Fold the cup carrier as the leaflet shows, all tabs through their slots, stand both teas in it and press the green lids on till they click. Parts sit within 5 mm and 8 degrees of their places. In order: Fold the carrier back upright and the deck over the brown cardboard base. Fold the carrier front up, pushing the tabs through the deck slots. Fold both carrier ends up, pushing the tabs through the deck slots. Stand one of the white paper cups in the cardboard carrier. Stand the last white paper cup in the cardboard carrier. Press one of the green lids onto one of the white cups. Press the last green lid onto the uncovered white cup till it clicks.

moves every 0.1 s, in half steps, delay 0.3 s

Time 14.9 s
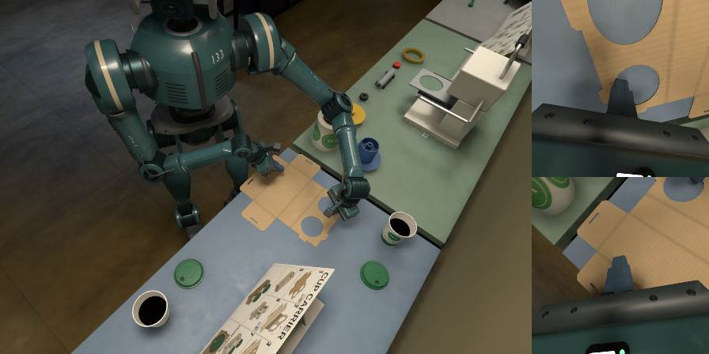C557 R529733414567573513519500402000e421716398 L575745375494599514456485588000e570683441

L496510460496502498500
L496510460
L493510458496500498500
L493510458498500498500
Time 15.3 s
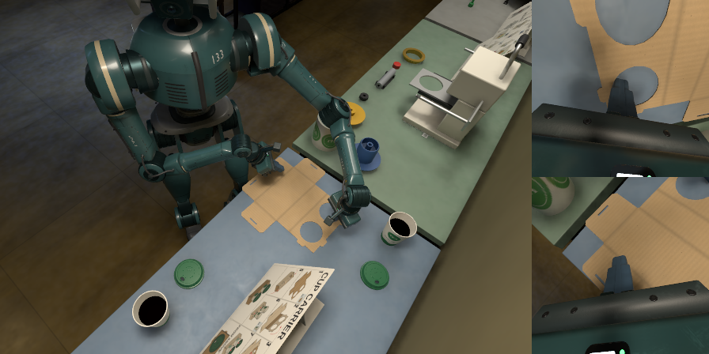C557 R529733414567573513519500402000e421716398 L575745368494599514456485588000e568683434

L493510456
L493510456
L493510458498500498500
L493510458
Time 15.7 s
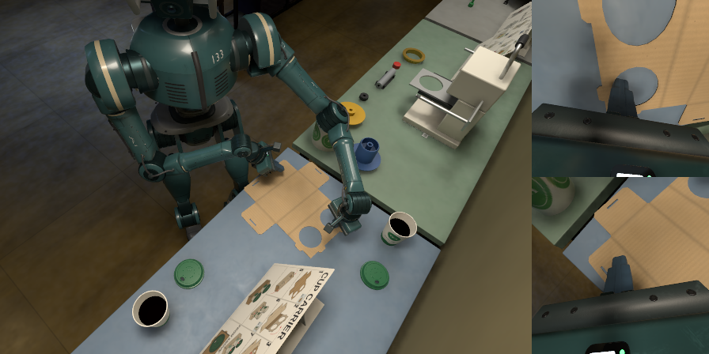C557 R529733414567573513519500402000e421716398 L574745362496599514456486588000e565682428

L494506460
L495492472
L501476488496500498500
L525468493489500495500
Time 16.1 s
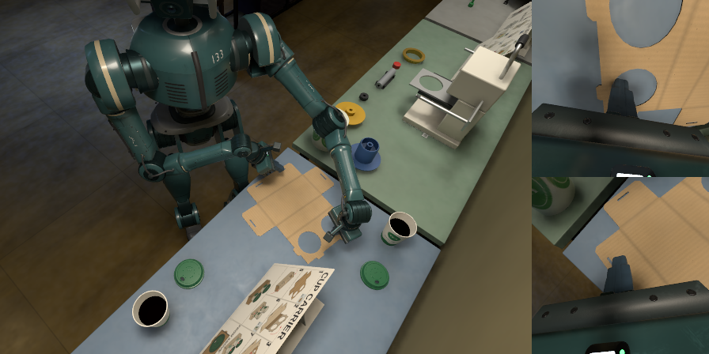C557 R529733414567573513519500402000e421716398 L574745356497599515456485588000e560680420

L549472489483500494500
L559484483481500494500
L554490482483500494500
L545494487485500494500
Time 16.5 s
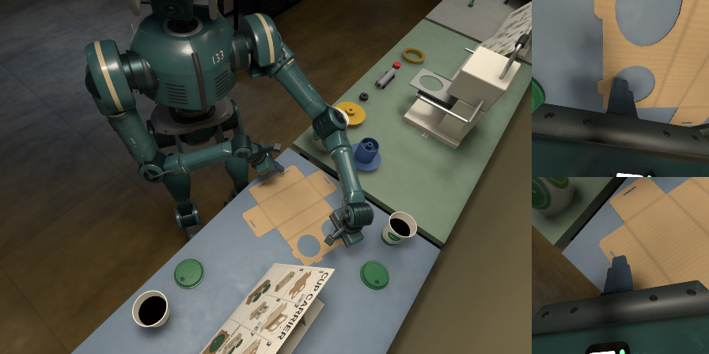C557 R529733414567573513519500402000e421716398 L577740352499600510456491589000e562677420

L535496490489500495500
L520500496494500497500
hold
L500500500
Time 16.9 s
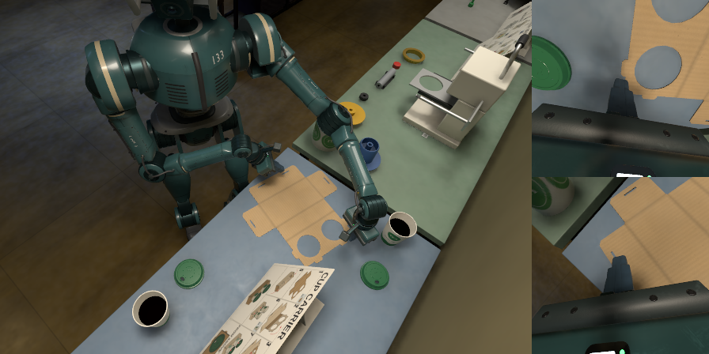C557 R529733414567573513519500402000e421716398 L586738349503600499456502590000e564676421

hold
R500504500 L500502500
R502514502 L500512502
R502526502e497498490 L500522502
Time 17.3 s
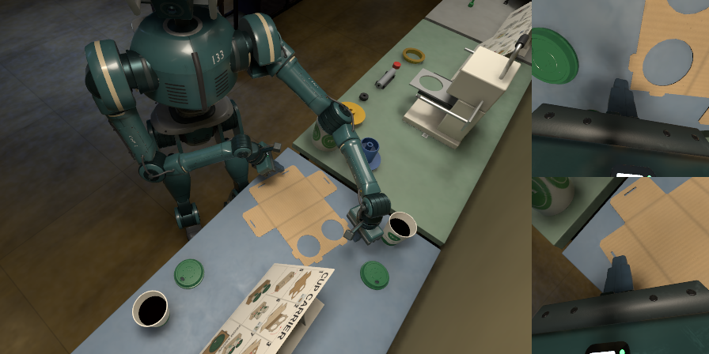C557 R529733414567573513519500402000e421716398 L589738348504600496456505589000e564675422

R504532500e498494478 L502528504
R504532498e496496482 L504528504
R502532500 L502526502
R500528502 L500522500
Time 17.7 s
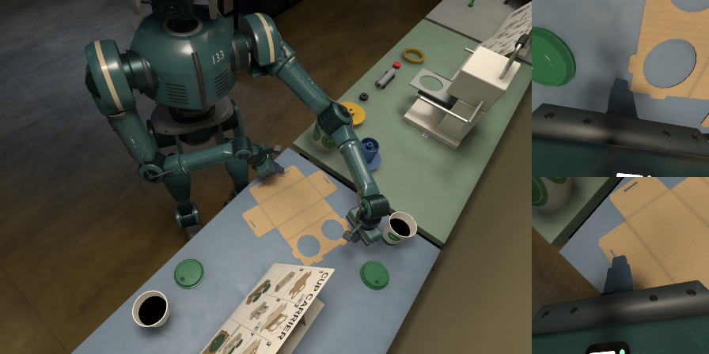C557 R530737414567573513519500402000e421716398 L589741349504600496456505590000e564676422

R498516500 L500512500
R498508500
hold
hold
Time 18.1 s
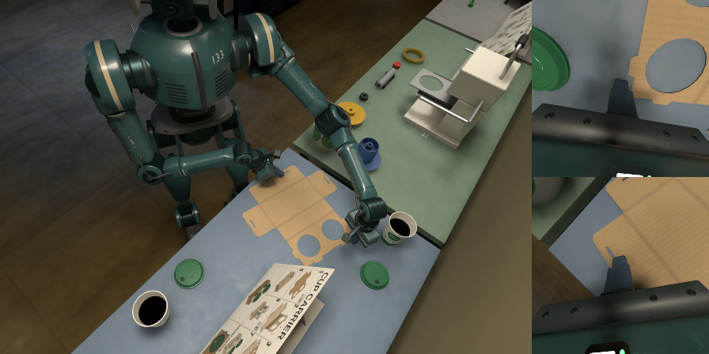C557 R530742414568572513519500402000e420716396 L590745349504600496456505589000e562677421

L494508505
L489504509e504516520
L483504514
L488504515500500504500
L493504511496500517500
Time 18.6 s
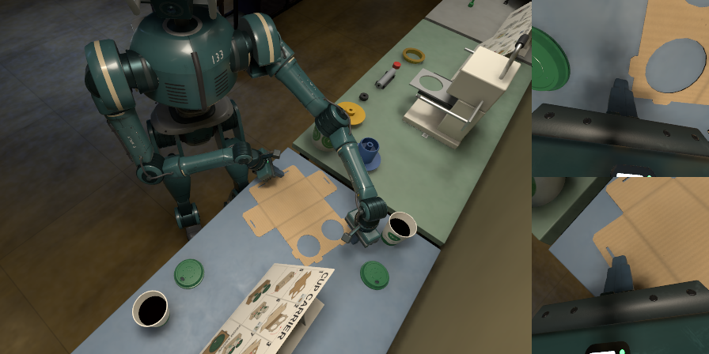C557 R530742414568572513519500402000e420716396 L590745349505600496456506589000e563678421

L495500507489502531500
L495488507488502538500
L497472506488502536500
L493458509488502538500
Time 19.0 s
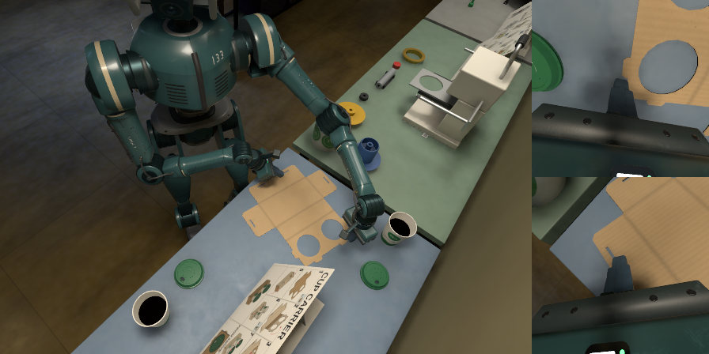C557 R530742414568572513519500402000e420716396 L588745351501600494455506589000e564680425

L491452513490502539500
L486448520492500539500
L481444526492500539500
L474446537494500539500
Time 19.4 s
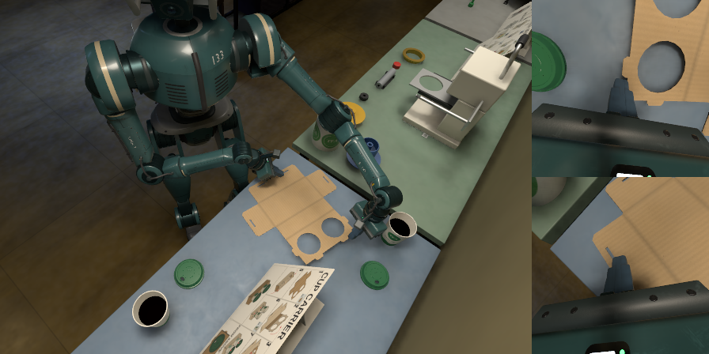C557 R530742415568572514520500402000e420716396 L587739352475596484455503589000e566678427

L467448548496500537500
L462454557498500534500
L462462557499500530500
L476478537502502520500
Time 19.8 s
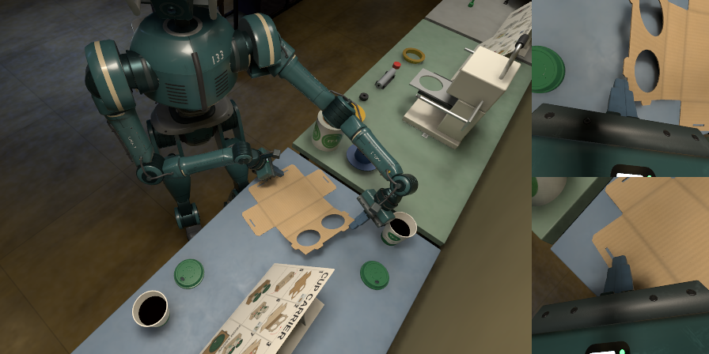C557 R530742415568572514520500402000e420716396 L584728356451584477455498589000e569677431

L490492515
hold
L498500500500500500500
hold
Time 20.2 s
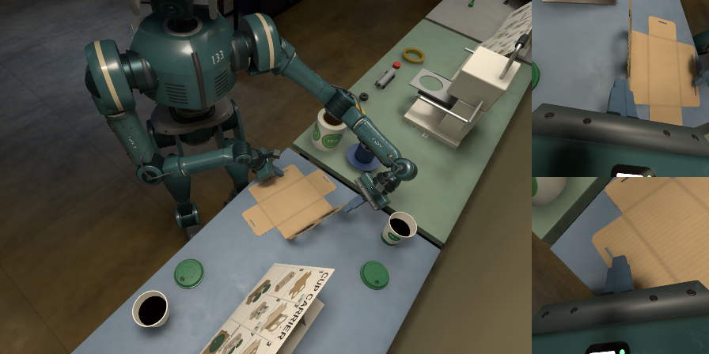C557 R530742415568572514519500402000e420716396 L577720366436573476455490589000e572680443

L500502500
L498502504
L486496522507500505500
L472492541513500509500
